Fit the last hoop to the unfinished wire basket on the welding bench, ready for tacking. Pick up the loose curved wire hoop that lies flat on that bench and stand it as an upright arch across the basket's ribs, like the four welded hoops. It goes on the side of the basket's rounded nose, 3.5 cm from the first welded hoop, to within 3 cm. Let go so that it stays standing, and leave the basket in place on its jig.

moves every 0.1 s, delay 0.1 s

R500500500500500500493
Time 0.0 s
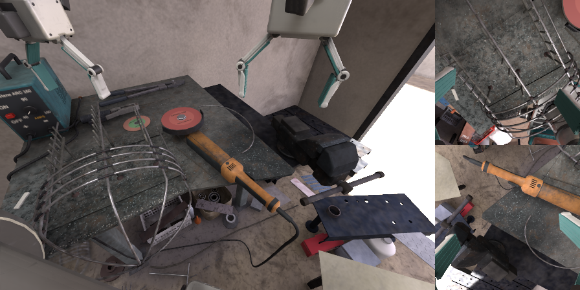C542 R531543330500600500404500527144e597490279 L415548348500600500596500473144e366485280

R501502504500504502500
R503504509500511504478
R505508518500521508500
R508512527500531511483
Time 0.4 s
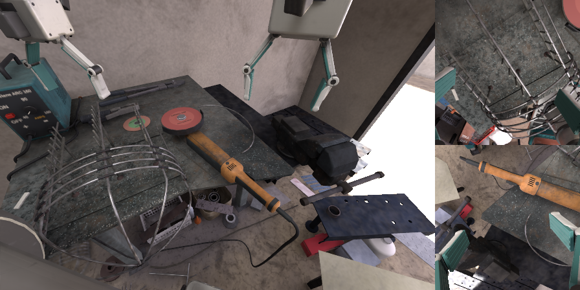C542 R532544332498600500405498533122e598491279 L415548348500600500596500473144e366485280

R510515535501539514500
R511518540500545516480
R512520542499548518500
R512521543497549519479
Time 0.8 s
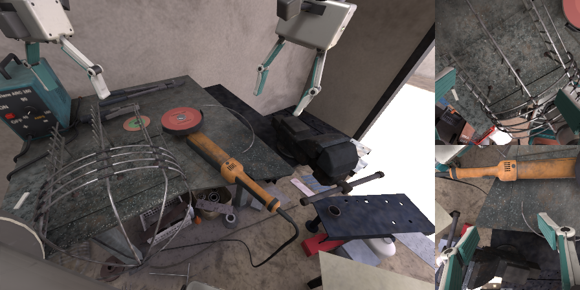C542 R535549343484599505429485569089e604499282 L415548348500600500596500473144e366485280

R513523544495549520500
R512525544493548521479
R512527544491548522500
R512529544489547523483
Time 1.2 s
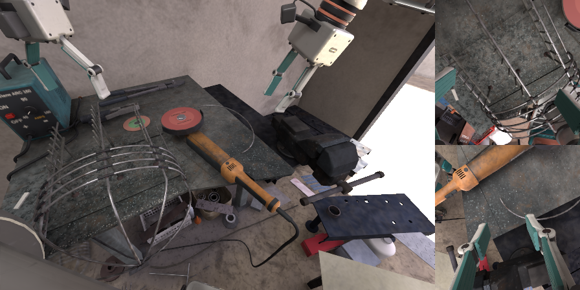C542 R539556357467593513479480596055e611511284 L415548348500600500596500473144e366485280

R513530544487546524500
R513532543486545525492
R513534543484544526500
R513536543482542527493
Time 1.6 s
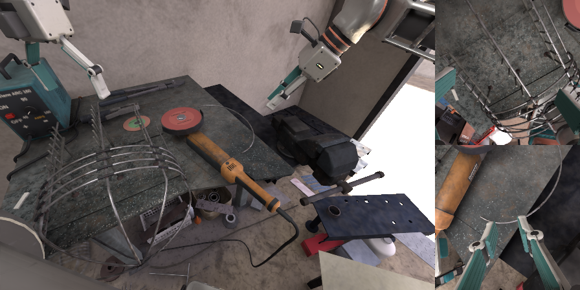C542 R543566371451585521533496594034e616526286 L415548348500600500596500473144e366485280

R511539543480540528500
R510541542479538528496
R506545539479536528500
R502549535479534528500
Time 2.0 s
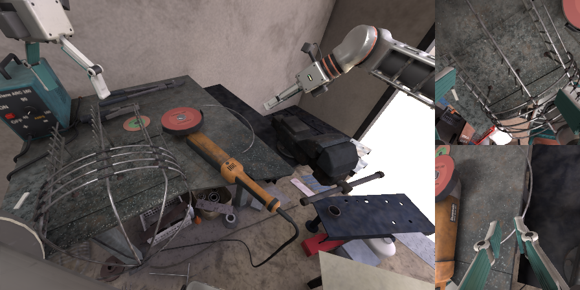C542 R546578385437573528566531568022e616541288 L415548348500600500596500473144e366485280

R497550529481530526500
R493549524483525522500
R492542517487519517500
R492533512490514513500
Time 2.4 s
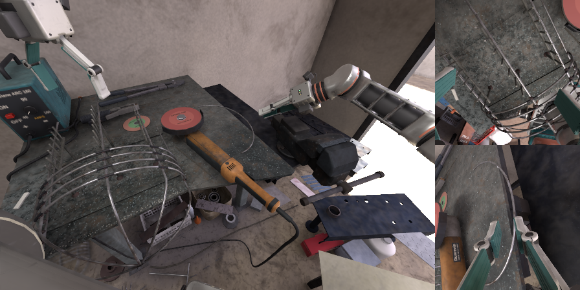C544 R545596393429561535570562535022e611558287 L414550347500600500596500473144e365486278

R494522507494509508500
hold
hold
hold
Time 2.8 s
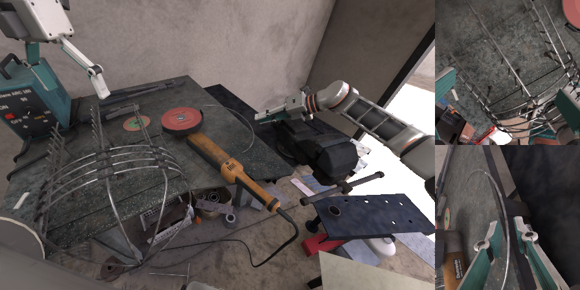C542 R544601397427557539567570523023e609563289 L415548348500600500596500473144e366485280

R500500500500500500500
R500500500
R499501500
R493504502500499501500
R487509505499499501500
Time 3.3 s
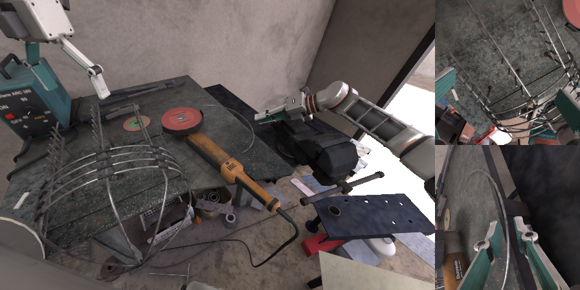C542 R544601397427556539567571523023e609564289 L415548348500600500596500473144e366485280

R482513507499499502500
R480514509499499502500
R482512508
R485510507
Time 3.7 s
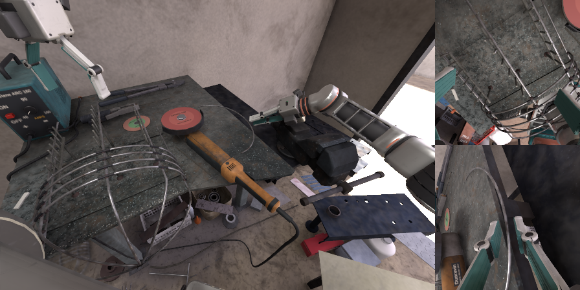C542 R538605399425555537565572523023e603565291 L415548348500600500596500473144e366485280

R490507505
R493505503
R496503502
hold
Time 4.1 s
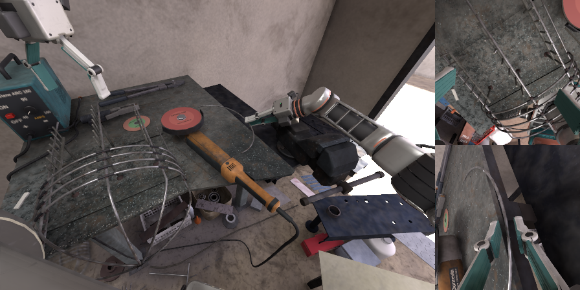C542 R535607401425555537565572523022e598566293 L415548348500600500596500473144e366485280

hold
hold
R500500500500500500478
hold
hold
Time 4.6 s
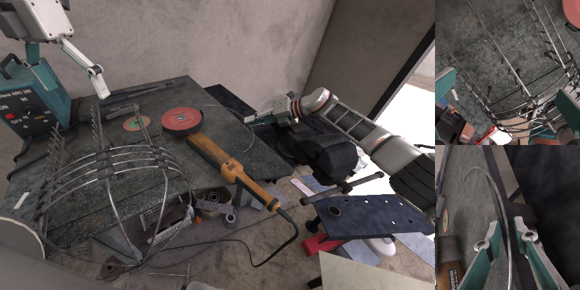C542 R534608401425555537565572523022e597566294 L415548348500600500596500473144e366485280

hold
hold
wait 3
R501493500
R501484500
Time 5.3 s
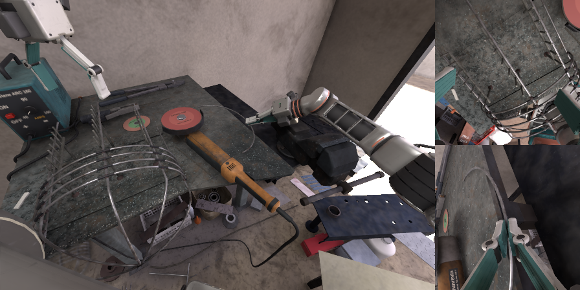C542 R534608401425555537565572523004e597566294 L415548348500600500596500473144e366485280

R500469500
R500460500
R499460500
R500467500
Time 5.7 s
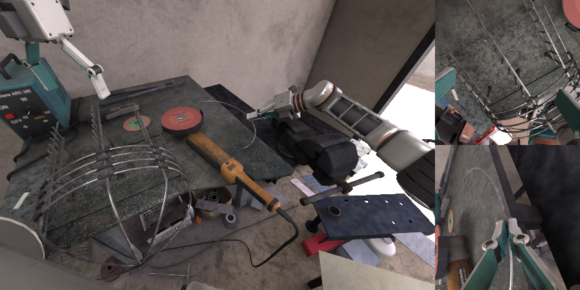C544 R534602399425555537565572523004e599564292 L414550346500600500596500473144e365486278

R500479500500500501500
hold
hold
hold
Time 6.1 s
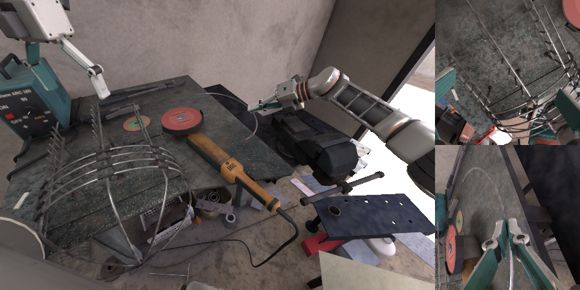C542 R535592401425555537565572523004e601558294 L415548348500600500596500473144e366485280

hold
R501490493505497499500
R501478484510493498500
R502462473517488496500
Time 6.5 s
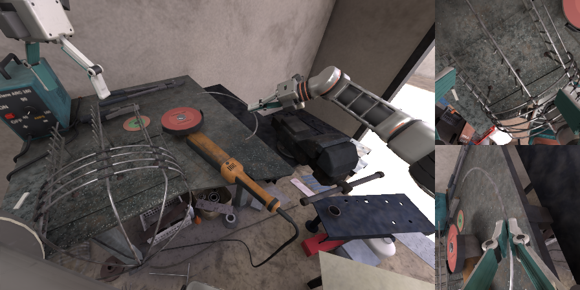C542 R535590400425555537565572526004e601558294 L415548348500600500596500473144e366485280

R502451463522484495500
R499444456526481493500
R495441451530478492500
R488443447532476492500
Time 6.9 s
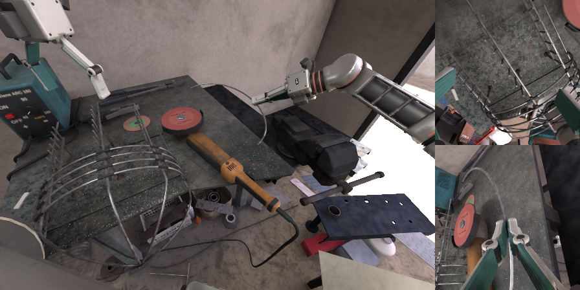C542 R535575389422551537563557553004e615556288 L415548348500600500596500473144e366485280

R482446446534475492500
R475451445534474492500
R471454445535474491500
R467457444535474491500
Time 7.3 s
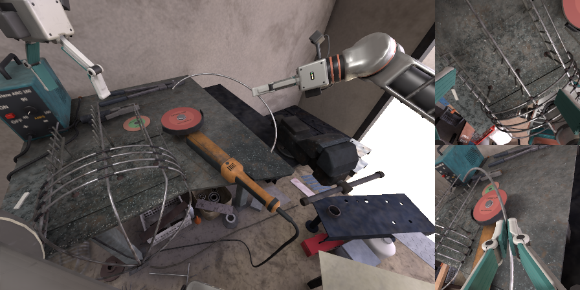C542 R529558371418545534548525584004e625553281 L415548348500600500596500473144e366485280

R464459444535475491500
R461462444533476492500
R457467445531477492500
R451473445528479493500
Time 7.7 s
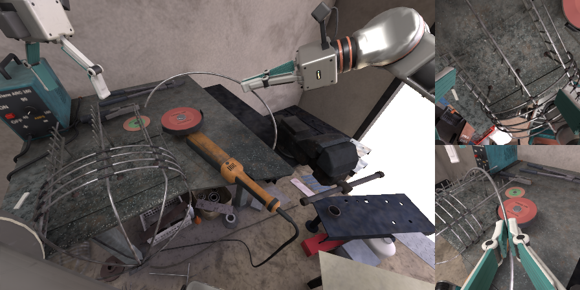C542 R517545353414543528524486596004e628550279 L415548348500600500596500473144e366485280

R445478445525481494500
R439484445522484495500
R435489446519486496500
R432493446517487496500
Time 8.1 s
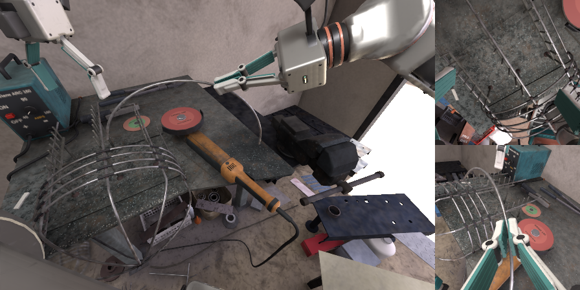C542 R499538336412542522502458591004e624546282 L415548348500600500596500473144e366485280

R430496447516488496500
R431501448515489496500
R433506450514490497500
R439515455512491498500
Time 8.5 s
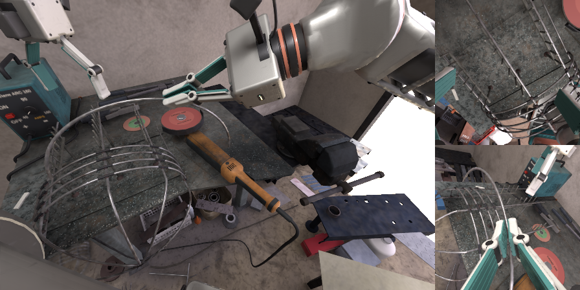C542 R477537319412544518488443581004e614540289 L415548348500600500596500473144e366485280

R446526461510492498500
R456542468508494498500
R465554475506495499500
R474559482504497499500
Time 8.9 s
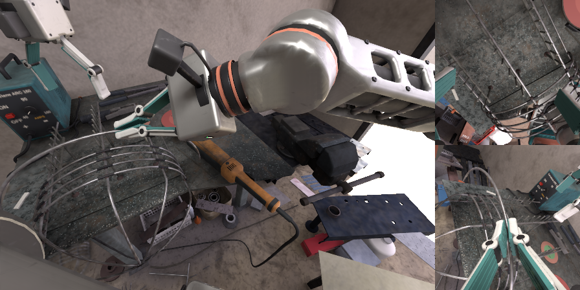C542 R460547307412544516480434573004e601538295 L415548348500600500596500473144e366485280

R482556488502498500500
R488545492
R493533495501499500500
R496519497
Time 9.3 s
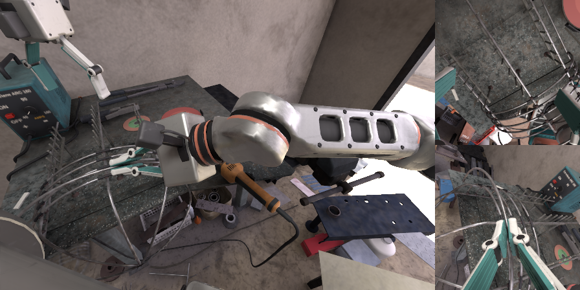C544 R452565301411544515478432570004e594550296 L414550347500600500596500473144e365486278

hold
hold
hold
hold
R501504500500500499500
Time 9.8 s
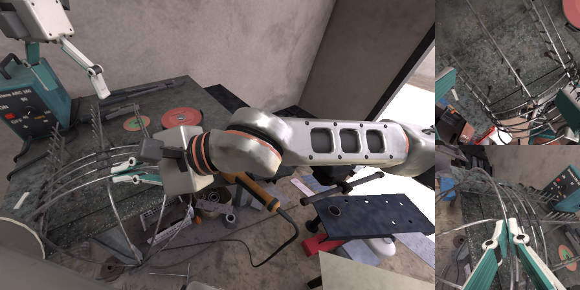C542 R453567302411544515478432570004e594552297 L415548348500600500596500473144e366485280

R501508500
R501512500
R501514500
R500513500
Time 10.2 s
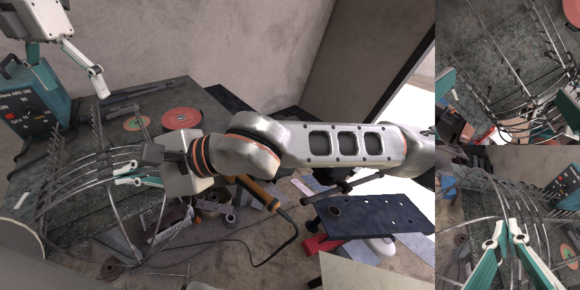C542 R453570302412545515477432570004e594552297 L415548348500600500596500473144e366485280

R500512500
R500509500499500500500
R500507500
hold
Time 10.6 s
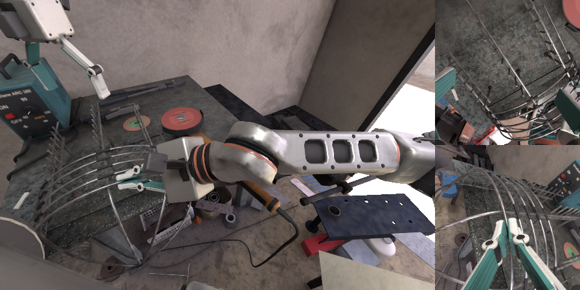C542 R453574302412545514477432570004e594555297 L415548348500600500596500473144e366485280

hold
hold
R500501500500500500510
hold
hold
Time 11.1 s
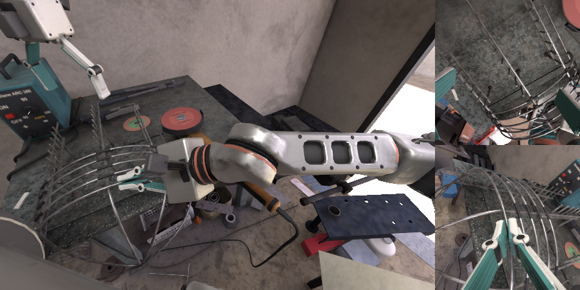C542 R453574302412545514477432570005e594556297 L415548348500600500596500473144e366485280

hold
R501499500
R506496500
R513492499500500500505
R523485500
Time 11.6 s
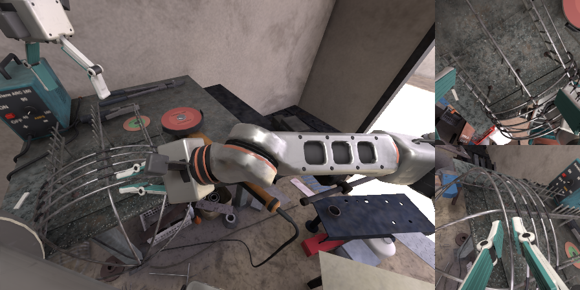C542 R453574302412545514477432570016e595556297 L415548348500600500596500473144e366485280

R531478502500500500530
R538470508
R541465512500499500540
R544461517500499500540
